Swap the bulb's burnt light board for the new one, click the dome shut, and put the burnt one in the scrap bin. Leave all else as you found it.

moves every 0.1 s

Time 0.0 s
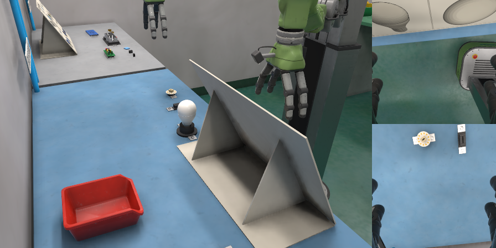C530 R472559517501600500529500404126t518426647i518574647m482574647r482426647e530523564 L561582424499600500471499596126t518574647i518426647m482426647r482574647e600540486

R501499502 L501499501
R505503498498499502500t500506500i500494500m500494500r500506500
R511509492496497506500t500512500i500489500m500489500r500511500
R517515486494494510500t500511500i500489500m500489500r500511500e521535501 L501499502
R522519481492493512500t500509499i500490499m500490499r500511499e528539503
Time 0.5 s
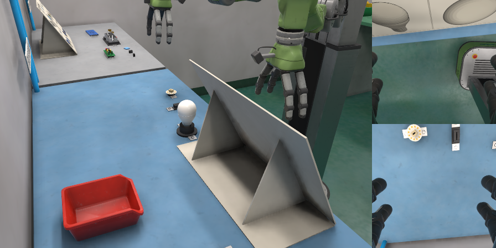C530 R477564512491599493535497406108t518438647i518562647m482562647r482438647e536533564 L561582424499600501471499596126t518574647i518426647m482426647r482574647e600540486

R524522478491493513500t500506500i500489500m500489500r500511500
R523523476490492514500t500505500i500490500m500490500r500510500 Lt500499500i500501500m500501500r500499500
R522523476490492514500t500505500i500495500m500495500r500505500 L498499507500503500500t500494500i500506500m500506500r500494500
R522524477490493513500t500505500i500500499m500500499r500500499e516524504 L495501516500509500500t500488500i500512500m500512500r500488500e500508507
R522523477490493513500t500505501i500487500m500487500r500513500e516513506 L493501524500514500500t500489500i500512500m500512500r500489500e501513512
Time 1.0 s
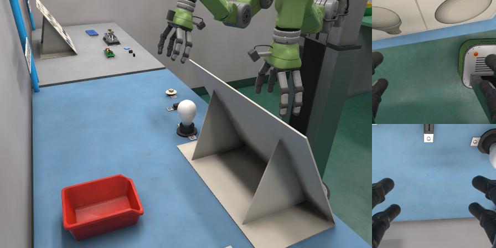C530 R488575498471592476548492413090t518446647i518552647m482552647r482448647e552555567 L560582427499600501477499597119t518567647i518433647m482433647r482567647e600541488

R524522478490492515500t500499500i500499500m500499500r500501500 L492501530500517500500t500491500i500511500m500511500r500489500
R526523478489492516500t500501500i500499500m500499500r500501500e520521511 L489501532500518500500t500494500i500511500m500511500r500489500e500513514
R524523478489492515500t500501499i500505500m500505500r500495500 L485501533500519500500t500495500i500511500m500511500r500489500
R522524478489492515500 L476498532501519500500t500495500i500511500m500511500r500489500
R521525477490492514500 L467494532501519500500t500493500i500504500m500504500r500491500
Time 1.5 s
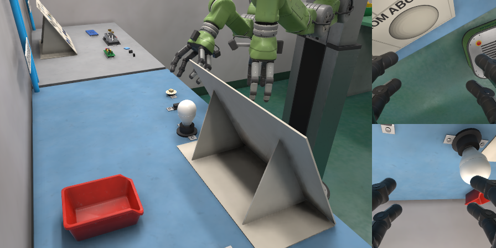C530 R502588483452573452564492423086t518449646i518551647m482551647r482450647e569569576 L549582445500600500515500599087t518555647i518451647m482451647r482549647e600546496

R520525478490492514500 L461490532501518500500t500492500i500504500m500504500r500496500
R518525480490492514500e517531515 L458489532500518500500t500491500i500504500m500504500r500497500e490492501
R517526483490492514500e508521507 L457489533500519501500t500501500i500506500m500506500r500494500e476494501
R515526486490492514500 L456489532501518500500t500490499i500522497m500522497r500477497
R512524490491493513500 L457492529501517500500t500498500i500501500m500501500r500499500
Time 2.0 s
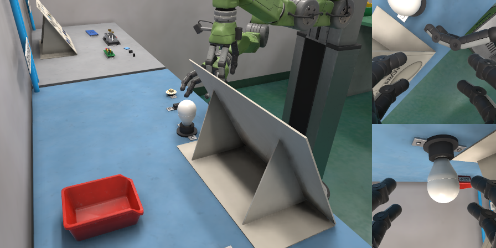C530 R511601473444550434576498435086t518449646i518551647m482551647r482449647e578579584 L525577461501600501548499587062t518544647i518465646m482465646r482533646e588541498

R509523494493494511500 L459498526500515501500t500497500i500501500m500501500r500501500
R505514496495496507500 L460506515500511502500i500490501m500490501r500511501e473497498
R502506499e501501502 L461518501500507501500r500506500e471500493
R500501500e500503500 L465523492500504501500e483502494
Re499502499 L472521489e477508490
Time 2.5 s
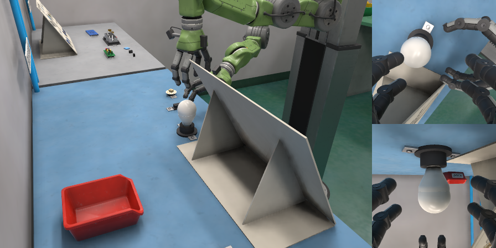C530 R513606471444542429578500438086t518449646i518551647m482551647r482449647e580582587 L504585465501600501562498579071t518544647i518457647m482457647r482543647e573539496

L483514490
L494505495
hold
hold
hold
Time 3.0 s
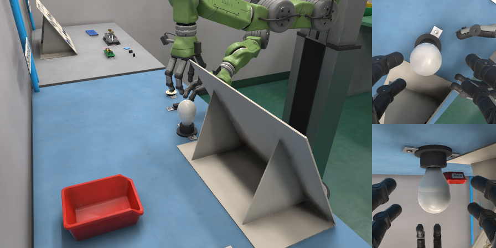C530 R513606471444542429578500438086t518449646i518551647m482551647r482449647e580582587 L501587462500600501562499579071t518544647i518456647m482456647r482543647e569541494

hold
hold
R500499502
hold
hold
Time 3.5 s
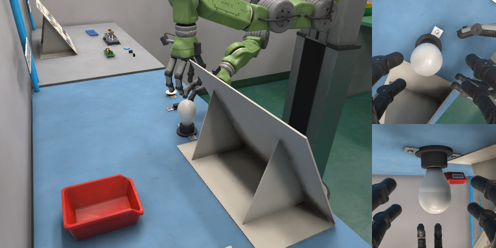C530 R513606471444542429578500438086t518449646i518551647m482551647r482449647e580582587 L501587462500600501562499579071t518544647i518456647m482456647r482543647e569542494

hold
hold
R495503493t500506500i500497500m500497500r500503500 L501511496t500497500i500503500m500503500r500497500
R488506485t500507500i500495500m500495500r500505500 L502522491t500496500i500506500m500506500r500494500
R484508481 L503529490t500487498i500519497m500519497r500481497
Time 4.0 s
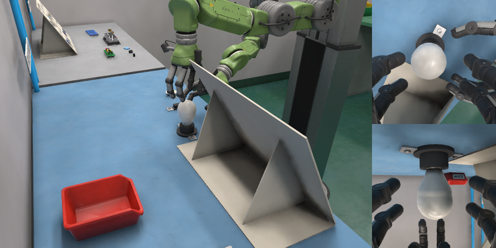C530 R509608466443542429578500438077t518454646i518548647m482548647r482453647e578581584 L501594460500600501562499579064t518540647i518460647m482460647r482539647e569544493

R484510480t500498500i500499500m500499500r500501500 L503530491t500498500i500503500m500503500r500497500
R486508483t500505500i500489499m500489499r500511499 L503526495t500502500i500496500m500496500r500504500
R490505489t500498500i500498500m500498500r500502500 L502518499r500509501
R495502496t500503500i500494500m500494500r500506500 L502509502
R499500500t500499500i500503500m500503500r500497500
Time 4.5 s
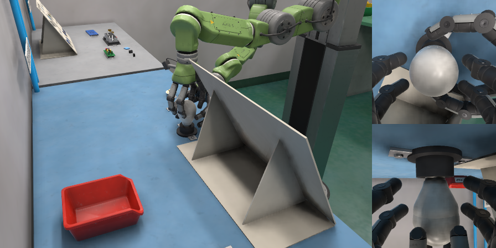C530 R503611459443542429578500438070t518456646i518542647m482542647r482459647e573577574 L502605457500600501562499579063t518540647i518460646m482460646r482540646e570550492

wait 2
Rr500498500
hold
R501499501
L501498502
hold
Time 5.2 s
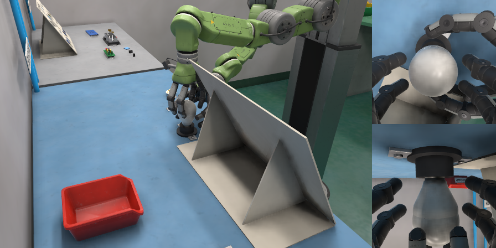C530 R503612459444542429578500438072t518456646i518544646m482544646r482456646e573577574 L502605457500600501562499579064t518540647i518460646m482460646r482540646e570550492

hold
hold
R501500501t500506500i500494500m500494500r500506500 Lt500494500i500506500m500506500r500494500
R502501501t500511500i500489500m500489500r500511500 L500500501t500489500i500511500m500511500r500489500
Rt500512500i500488500m500488500r500512500 Lt500496500i500506500m500506500r500494500
Rt500512500i500488500m500488500r500512500 Lt500487497i500520496m500520496r500480496
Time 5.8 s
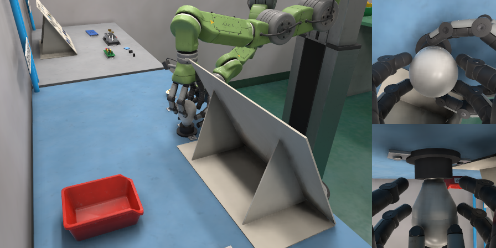C530 R504612459444542429578500438054t518465647i518535646m482535646r482465647e573577574 L502605457500600501562499579049t518532647i518467646m482468646r482532646e570550492

R500499501t500512500i500488500m500488500r500512500 Lt500496500i500500501m500503500r500497500
Rt500512500i500488500m500501500r500499500 Lt500494499i500508499m500508499r500492499
Rt500501499i500497499m500495499r500506499 Lt500483495i500525492m500523493r500477493
Rt500507497i500487496m500481495r500520495 L501500501t500474490i500540483m500538484r500464485
Rt500517492i500474488m500465488r500535488 Lt500477491i500535486m500534486r500468487
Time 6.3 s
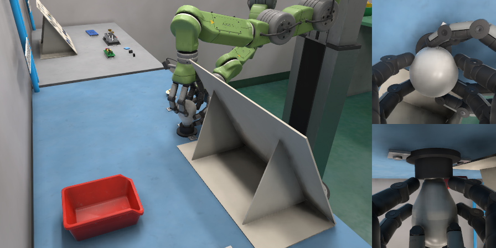C530 R504612459444542429578500438030t518477646i518523646m482533647r482467647e573577574 L502605457500600501562499579043t519529646i518470646m482472646r482527646e570550492

Rt500520491i500470486m500461485r500539485 Lt500479493i500530489m500529489r500472489
Rt500516493i500472487m500465487r500536486 Lt499481494i500527491m500526491r500475491
Rt500513495i500477490m500470490r500532489 Lt499482495i500526492m500524492r500476492
L500497501t499483495i500525492r500477492
Rt500514494i500475489m500467488r500533488 L500495501m500523493r500478493
Rt500517493i500471487m500463486r500537486 L500494501i500524493m500522493
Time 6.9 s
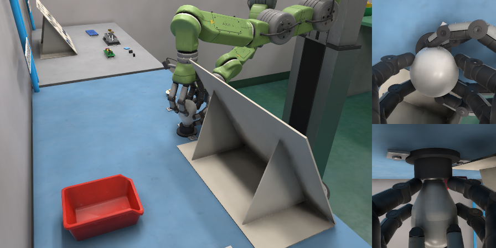C530 R504612459444542429579500438027t518480645i518523645m482532646r482467647e573577574 L502604457500600501562499579043t519530646i518471646m482472646r482528646e570550492

Rt500520491i500467484m500460483r500541483 L500492501
Rt500521490i500466482m500458482r500543481 L500490501t500484495
Rr500542482 L501493501
L501496501
hold
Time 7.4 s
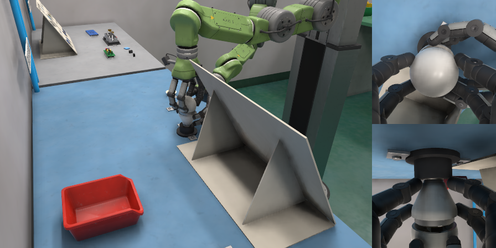C530 R504612459444542429579500438027t518480644i518523645m482532646r482468646e573577574 L502601457500600501562499579043t519530646i518470646m482472646r482528646e570548492

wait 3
L501499502
hold
hold
R500500502t500516493i500473488m500467489r500533489 L501495502
Rt500506498i500490497m500488498r500512498 L500491502
R500501502t500499500i500501500m500500501r500500501 L498488503500501500500
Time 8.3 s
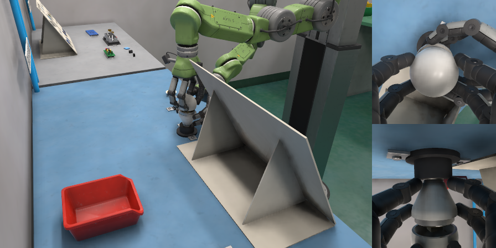C530 R504612459444542429579500438027t518480644i518523645m482532646r482468646e573577574 L502600458500600501562499579043t519530646i518470646m482472646r482528646e570548492

R501500502t500498500m500501500r500499500 L494486504t499484496i501523493m501521494r501479494
R505497506t500497500i500502500m500501499r500499499 L488488506500504500500
R509492512t500497500i500503500m500501499r500499499 L481491509500509500500
R513487520501500499500t500492501i500508501m500504500r500495500 L476496513500513500500
R515486528503500498500t500485502i500514501m500510500r500490500 L475501515500516500500
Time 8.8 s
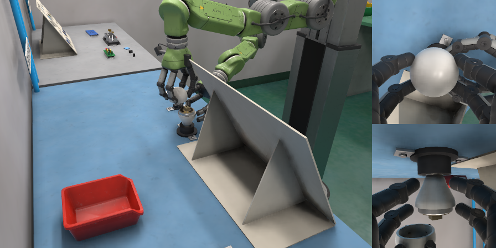C530 R506610463444542429578500438033t518477644i518526646m482535646r482465646e576579580 L495595460501600501569499572043t519530646i518470646m482472646r482528646e563542492

R512488534506501495500t500483502i500515501m500510500r500489500 L480507515500518501500
R507490537508502492500i500511500m500506500r500494500 L485512515500518501500t499485496i501522494m501520494r501480494
R501491535510502490500t500494500m500501500r500499500 L490515515499518501500i501522494m501520494r501480494e493511506
R494492531512502489500m500498500r500502500 L493517515499518501500i501522494m501520494r501480494
R489492529513502488500m500498500 L493518514500518501500i501522494m501520494r501480494
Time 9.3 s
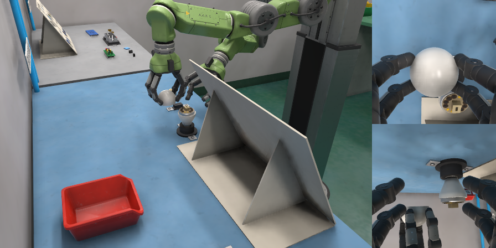C530 R509605483450562439577499436068t518458646i518542646m482544646r482456647e578581589 L484602469501600501591499542043t519530646i518470646m482472646r482528646e557545495

R488491529514502488500i500501500 L493518514500518501500
R487491529514502488500 L494518514500518501500
R487492529513503487500t500503500i500497500m500497500r500503500 L495519514500518500500
R485494530514503487500t500509500i500491500m500492500r500508500 L495519512500518500500
R482497530514502488500t500512500i500488500m500488500r500512500 L496519509500517501500
